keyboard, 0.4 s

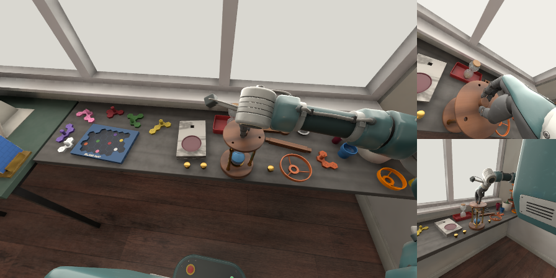R 114 443 367, -1 100 1, 36 0 93, 16, tips 15 30 124, 24 62 126, 6 62 125, -10 42 56, -22 42 51. Base. Camera 664, 0 80 60, 100 0 0

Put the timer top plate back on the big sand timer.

> d1 f2 x15
